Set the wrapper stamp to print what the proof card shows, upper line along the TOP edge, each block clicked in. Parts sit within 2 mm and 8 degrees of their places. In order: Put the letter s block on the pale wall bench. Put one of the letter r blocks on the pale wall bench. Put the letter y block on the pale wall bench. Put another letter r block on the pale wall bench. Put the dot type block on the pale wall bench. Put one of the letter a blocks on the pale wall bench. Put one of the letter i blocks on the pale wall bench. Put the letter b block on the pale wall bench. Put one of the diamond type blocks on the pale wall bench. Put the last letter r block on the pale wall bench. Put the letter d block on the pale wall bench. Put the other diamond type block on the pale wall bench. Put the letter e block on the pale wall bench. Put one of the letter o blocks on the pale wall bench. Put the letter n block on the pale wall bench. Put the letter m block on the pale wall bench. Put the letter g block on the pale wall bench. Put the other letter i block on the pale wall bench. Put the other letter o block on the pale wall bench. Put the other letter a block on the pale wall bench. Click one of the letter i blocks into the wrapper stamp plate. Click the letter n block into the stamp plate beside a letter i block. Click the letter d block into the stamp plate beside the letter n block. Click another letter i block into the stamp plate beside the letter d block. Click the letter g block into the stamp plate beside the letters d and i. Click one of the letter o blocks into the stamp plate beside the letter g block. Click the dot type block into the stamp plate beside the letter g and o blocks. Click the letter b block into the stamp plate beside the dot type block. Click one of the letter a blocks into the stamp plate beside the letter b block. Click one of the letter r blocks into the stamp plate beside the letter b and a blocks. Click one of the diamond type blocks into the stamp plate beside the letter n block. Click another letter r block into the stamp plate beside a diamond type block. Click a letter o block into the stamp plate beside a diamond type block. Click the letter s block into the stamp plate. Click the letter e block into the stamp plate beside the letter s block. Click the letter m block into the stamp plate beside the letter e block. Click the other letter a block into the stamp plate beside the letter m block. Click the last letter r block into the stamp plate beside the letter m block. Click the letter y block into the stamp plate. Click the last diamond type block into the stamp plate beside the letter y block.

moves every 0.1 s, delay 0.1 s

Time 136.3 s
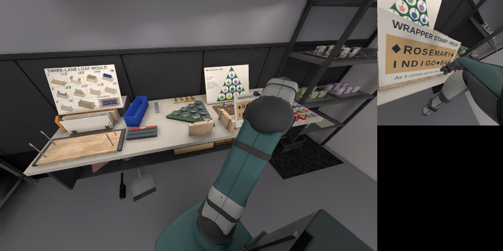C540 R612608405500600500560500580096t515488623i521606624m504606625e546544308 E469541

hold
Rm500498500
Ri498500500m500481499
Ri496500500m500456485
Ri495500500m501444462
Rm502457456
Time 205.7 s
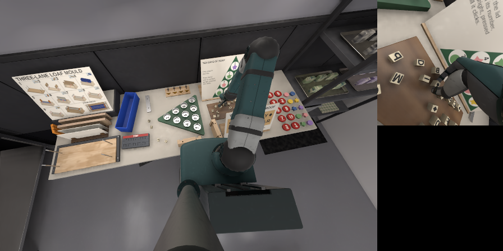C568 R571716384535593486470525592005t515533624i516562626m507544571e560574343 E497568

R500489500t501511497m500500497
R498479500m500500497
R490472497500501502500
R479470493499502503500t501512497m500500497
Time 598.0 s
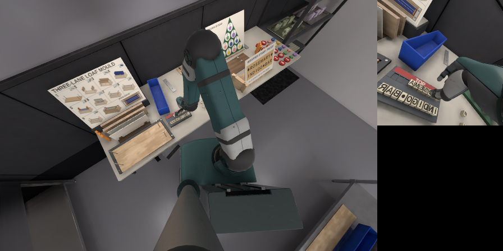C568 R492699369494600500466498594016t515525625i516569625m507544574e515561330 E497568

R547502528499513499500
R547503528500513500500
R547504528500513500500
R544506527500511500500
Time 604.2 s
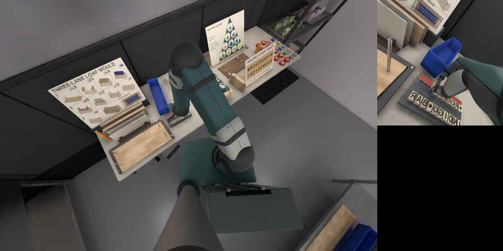C568 R470707355493600495449500586002t515535624i515561625m507544563e499567326 E497568

R500501500
hold
hold
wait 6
R501503498501500501500
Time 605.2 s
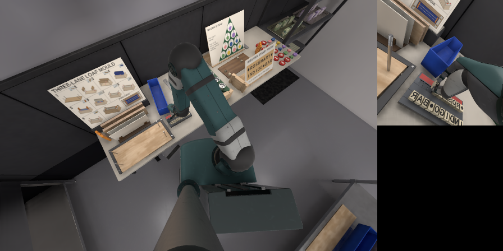C568 R470707355492600496449500586002t515535624i515561625m507544563e499568326 E497568

R502506497502500502500
R501508498
R500509500
R500508500
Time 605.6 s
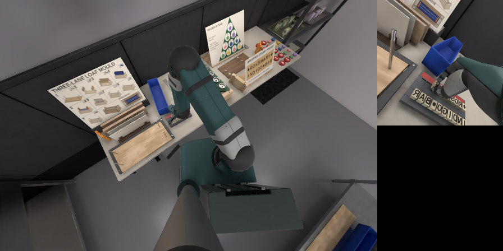C568 R471711354491600497449498586002t515535624i515561625m507544563e497571328 E497568

R500506500
R501505500
R501504500
hold
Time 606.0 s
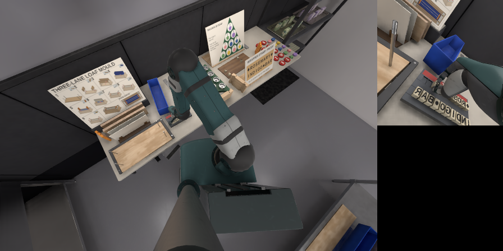C568 R471713354491600497449498586002t515535624i515561625m507544563e497574329 E497568

hold
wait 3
R500500500
R500502500
R500504500
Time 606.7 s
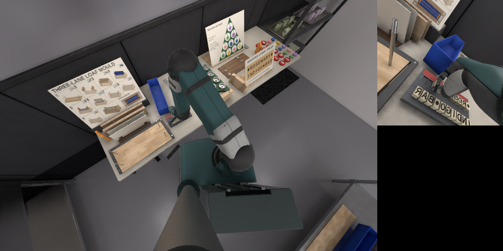C568 R471713354491600497449498586002t515535624i515561625m507544563e497574329 E497568

R500506500
R500508500
R500509499
R500509499
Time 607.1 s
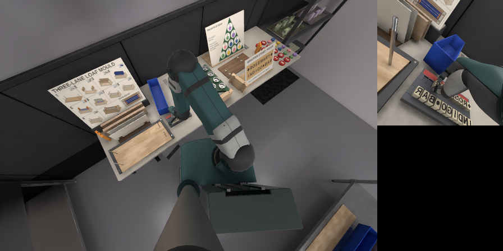C568 R470714355490600498449497586002t515535624i515561625m507544563e496575330 E497568

R500510499
hold
R500509500
R500506500
R500502499
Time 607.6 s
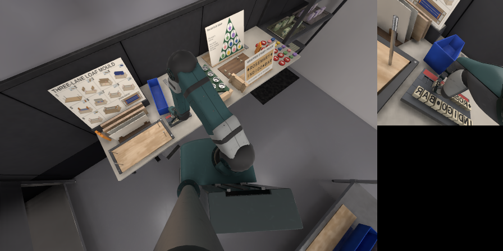C568 R470714355490600498449497586003t515535624i516561625m507544563e496575330 E497568

R500500499
R500499499
hold
hold
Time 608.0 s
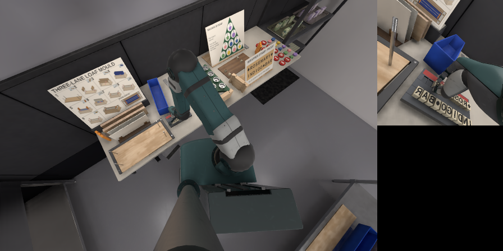C568 R470714354491600497449498586003t515535624i515561625m507544563e496574329 E497568

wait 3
Rt502516495i503484495
Rt500499500i500499500
Rt500498500i500502500
Rt500496500i500504500
Rt500492500i500506500m500500502
Rt500492500i500507500m500499507
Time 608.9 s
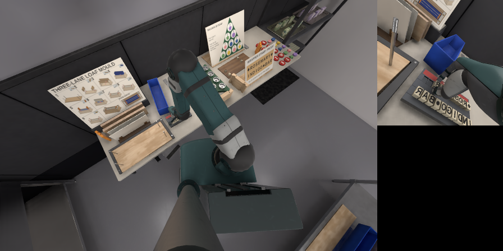C568 R471714354491600497449498586008t515531624i515565625m507544563e496574329 E497568

Rt500495500i499503500m500498507
R501500500m499499507
R501494500t500497501i500498500m499501505
R501484500t500496501
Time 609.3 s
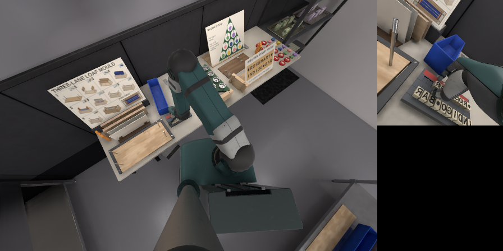C568 R471713354491600497449498586014t515527624i515569626m506542572e497573328 E497568

R505474502501501500500m500501502
R513468506500503500500t501500500m500500502
R526472511500507500500t500501500m500500501
R540483516499511500500
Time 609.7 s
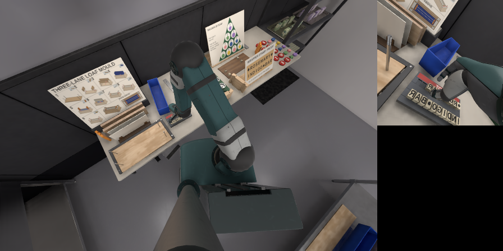C568 R475702356491600498452497588016t515524625i515568626m506543574e504562326 E497568

R547493520499513499500
R550499521499513499500
R551501522500514499500
R551502522500514500500
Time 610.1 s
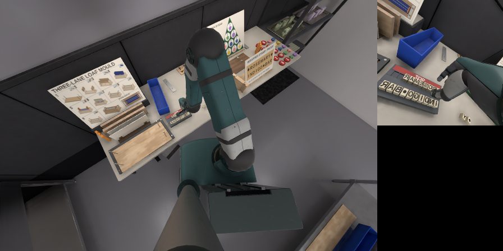C568 R497699365491600499472499596015t515525625i515568626m506543574e517560331 E497568

R552504522500514499500
R553505522500514499500
R550506520500513499500
R544508517500512500500
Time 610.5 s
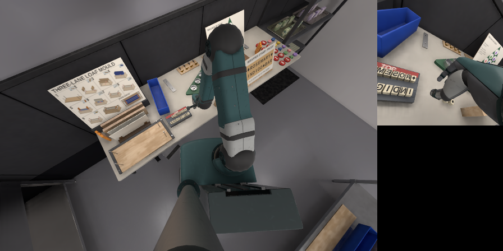C568 R515701374491600500491499600015t515525625i515568626m506543574e530562336 E497568

R536510514500509500500
R527512511500506499500
R518513507500504499500
R511512504
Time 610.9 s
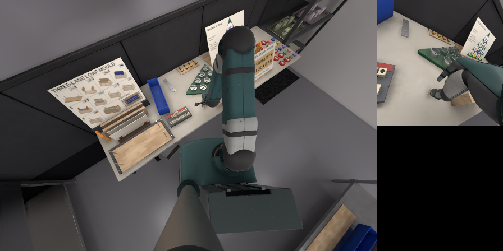C568 R528705379491600500503500600015t515525625i515568626m506543574e537567340 E497568

R505511502500501500500
R503509500
R502506500
hold
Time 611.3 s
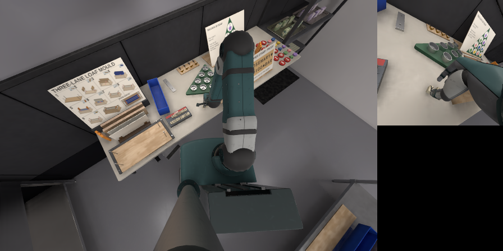C568 R530710380491600500504500600015t515525625i515568626m506543574e538570342 E497568

hold
hold
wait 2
R500507500
R500514500
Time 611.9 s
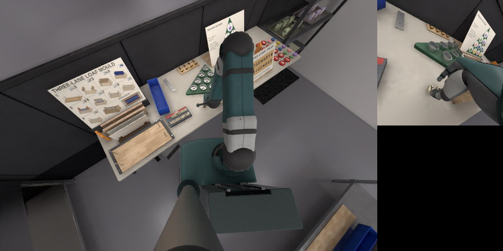C568 R530712380491600500504500600015t515525625i515568626m506543574e538571343 E497568

R499514500
R500512500
R500509500
R500507500
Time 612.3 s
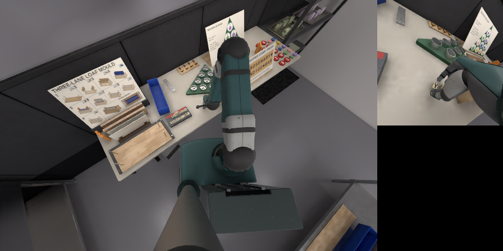C568 R530717380491600500504500600015t515525625i515568625m506543574e538577346 E497568

hold
hold
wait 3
Rt500506500i500495500
hold
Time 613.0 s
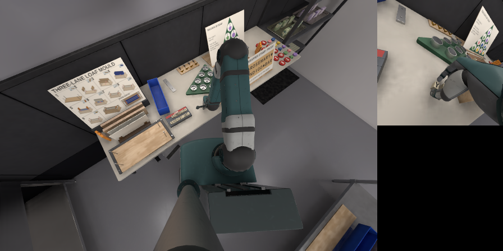C568 R530718380491600500504500600014t515526625i515567626m506543574e538578346 E497568

Rt500506500i500494500
Rt500505500i500494500
Rt500505500i500494500
Rt501505498i501494498
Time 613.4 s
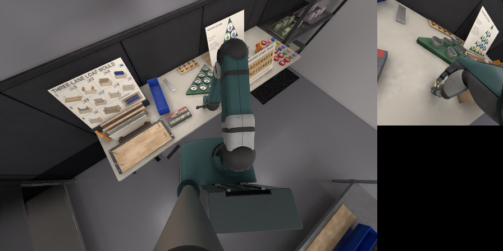C568 R530718380491600501504500600006t515532625i515562626m506543574e538578346 E497568

Rt502517494i503483494m500500498
Rt503528488i505473487m500500497
R500495500t504532486i506470485m500500497
R500485499t503531486m500500497
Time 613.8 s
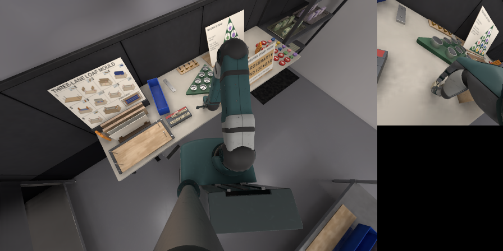C568 R530717380491600500504500600003t516533624i516560625m506543572e538577346 E497568

R496474497500499500500i505470485m500500497
R489466495500497500500m500500497
R477468491500494500500m500500497
R463477485499491501500
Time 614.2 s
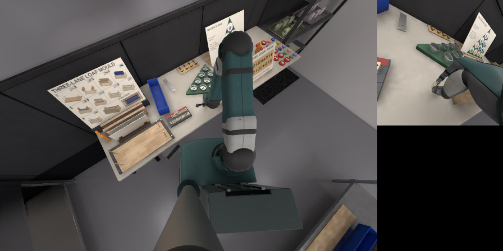C568 R525704378491600500499500600003t515534624i516560625m506544568e535565339 E497568

R454485482499489501500m500500497
R450491480500488501500
R450494480500487501500m500500497
R449495479499487501500
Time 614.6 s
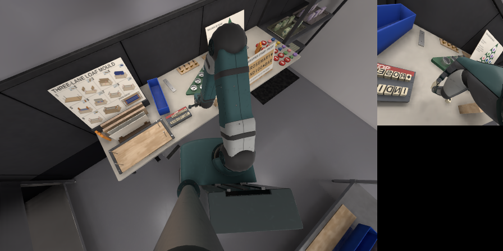C568 R508699370491600499484500599003t515534624i516560625m506544566e523560333 E497568

R448496479499487501500
R448497479500487501500m500501498
R449498479500487501500
R450499479499488501500
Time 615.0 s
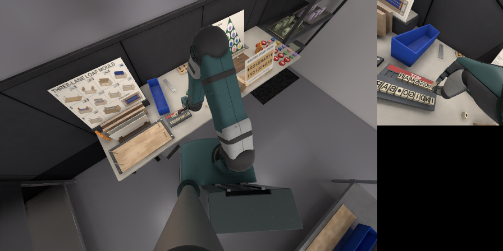C568 R484698360490599496463500593003t515534624i516560625m506545563e510558326 E497568

R455503481499489501500
R464508485500491501500
R474512489500494501500
R484514493500497501500
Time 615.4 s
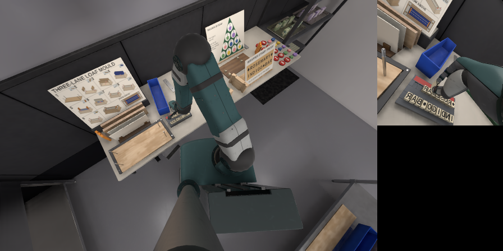C568 R470700354491599494451500587003t515534624i516560625m506545562e501562323 E497568

R492514496
R496512498
R498510499500500500500
R500508499
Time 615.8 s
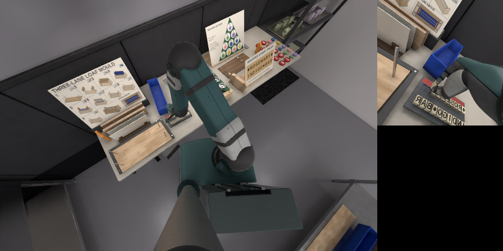C568 R467706353490599494450501586003t515534624i516560625m506545562e497567324 E497568

R500504500
hold
hold
R500500499500500500500
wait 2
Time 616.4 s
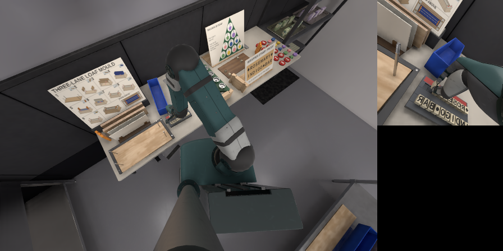C568 R467707352490599494450501586003t515534624i516560625m506545562e497568325 E497568

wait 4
R501503500500501501500
R502506500500503502500t505531486
R502508500
R501509500
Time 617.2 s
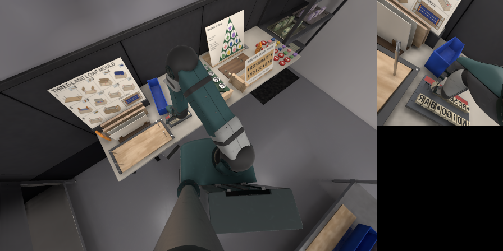C568 R467710352488599494452500588003t516534624i516560625m506545562e496570326 E497568

R500508500
R500506500
R500505500
R500503500
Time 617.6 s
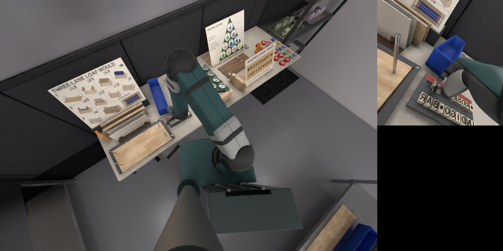C568 R467712352488599494452500588004t516534624i516560625m506545562e495573327 E497568

R500501500
hold
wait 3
R500501500
R500502499
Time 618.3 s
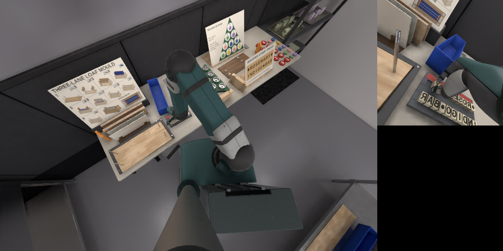C568 R467713352488599494452500588004t516534624i516560625m506545562e495574327 E497568

R500504499
R500506500
R500507500500500500500
R500509500
